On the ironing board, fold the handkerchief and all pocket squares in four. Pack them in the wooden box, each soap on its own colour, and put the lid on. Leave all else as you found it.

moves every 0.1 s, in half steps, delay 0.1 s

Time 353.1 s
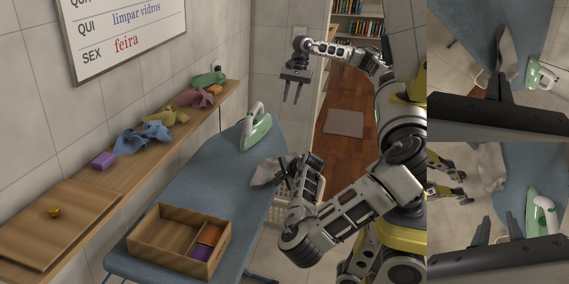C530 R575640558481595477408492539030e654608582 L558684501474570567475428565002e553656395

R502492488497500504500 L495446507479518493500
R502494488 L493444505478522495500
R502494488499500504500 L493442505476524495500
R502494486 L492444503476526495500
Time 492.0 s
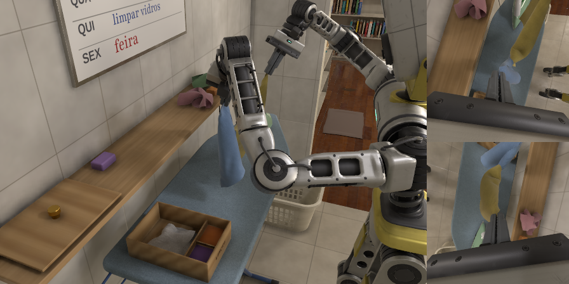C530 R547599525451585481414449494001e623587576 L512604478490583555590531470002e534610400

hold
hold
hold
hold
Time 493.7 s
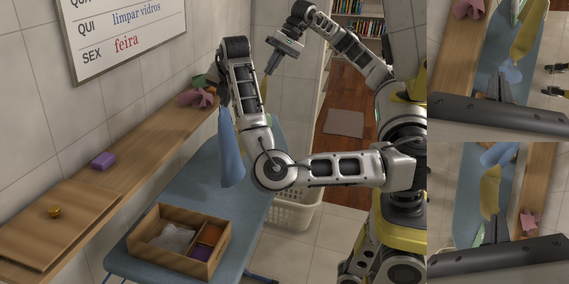C530 R547600526451585480414449495001e624587577 L511605478491584554588533465002e534609400

R496508514497506496500 L495502489492526515500e502482488
R494508513496506497500 L495504489492528515500
R494508515494506497500 L496504487492530517500
R496508516495506495500 L496504487492530517500
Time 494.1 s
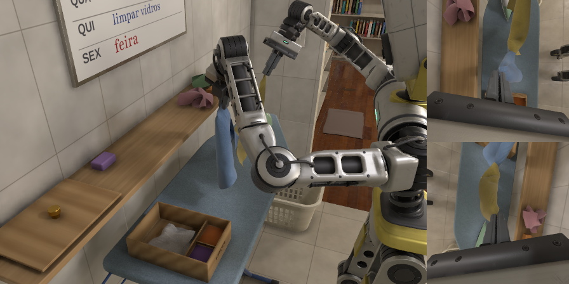C530 R546601529452585480413451500001e624588577 L510605475492586551574539446002e534606397

R496510514495508495500 L496504487492530517500
R496510514497508496500 L495504489492530517500e501486492
R496508514496506497500 L495504489492528517500e502480486
R496508514496506497500 L495506489492528517500e501486490
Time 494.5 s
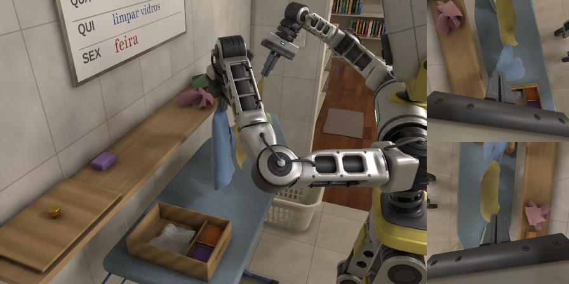C530 R545604532454586479411454507001e625590578 L509606473492588547554544428002e534605396

R498510514495506495500 L496506487492530517500
R498510514495506495500 L495506489492530515500
R496508514495506495500 L493504489492528515500
R496510514497506496500 L495506489492528515500
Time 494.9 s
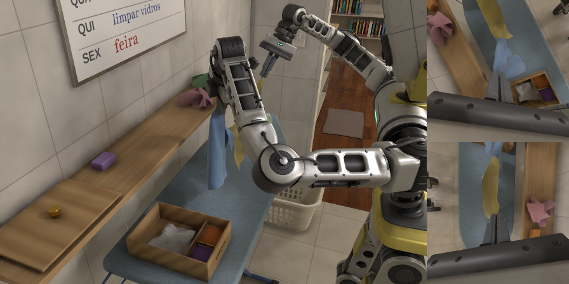C530 R545605535455587478411457513001e625591578 L508607470491589544531545416002e535603394

R498510514496506497500 L495506489492528515500
R498510512494506497500 L495506489492530515500
R498508512495506495500 L495506489492530513500
R498508512497506496500 L496506487494530511500
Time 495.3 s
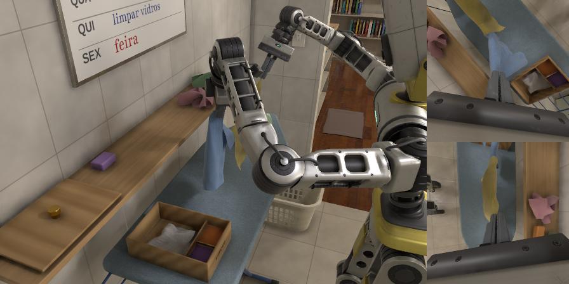C530 R544608538457587477410460518001e626592579 L507609468490591541507542409002e535603393

R498510512497506496500 L496508487494530511500e502490488
R498510514495506495500 L495508489492530513500e504484482
R500510514495504495500 L497506490492532513500e504488486
R500512514497504496500 L497508490494532511500
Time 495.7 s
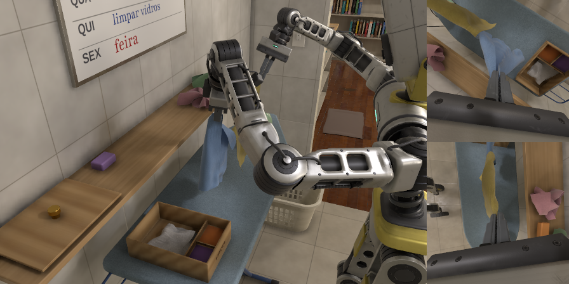C530 R544610541459588475410464524001e626593579 L506610465491592538482536409002e535602391

R498510514497506496500 L495508489494532511500
R498510512494506497500 L495508489492532513500
R500510512494506497500 L495510489492532513500
R500510514497506496500 L495510489492532511500
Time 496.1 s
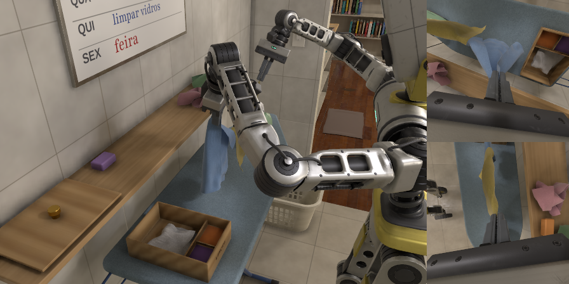C530 R544612543460588474410467528001e627594579 L505612463491593536457529415002e535602389

R500512512497504496500 L496510487492532511500
R500512512495504495500 L496510487492532511500
R500510512495506495500 L495512489492532511500
R500510512497506496500 L495512491492532511500
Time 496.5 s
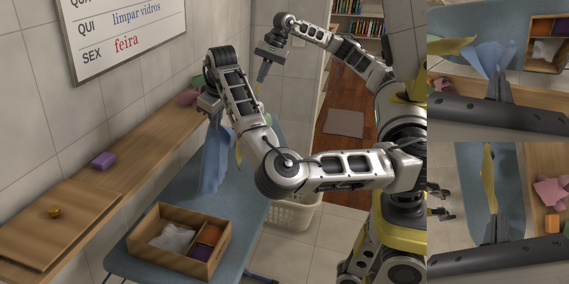C530 R544614546462588472410471533001e628596580 L504614461492594533435520427002e535602389

R500510512497504496500 L495510489494530511500
R500510512497504496500 L497508490495528509500
R501508508496504497500 L497506494495522507500
R501504506 L497506496497514506500
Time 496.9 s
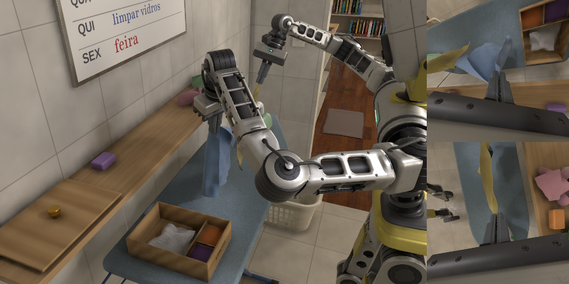C530 R544617549464589471410475537001e628597580 L503617458492595531419512442002e536603388

L498502498499508504500
R500500500 L500500500
hold
hold
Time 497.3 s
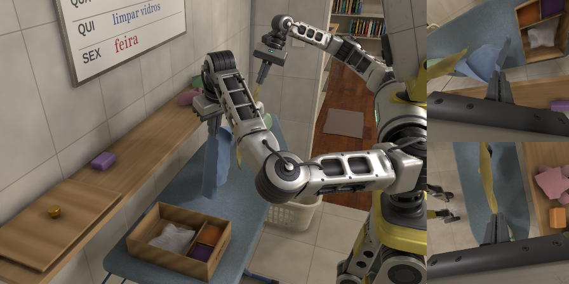C530 R544617549464588471410476537001e629597580 L503617458491595531416509446002e536604387

hold
hold
hold
hold
hold
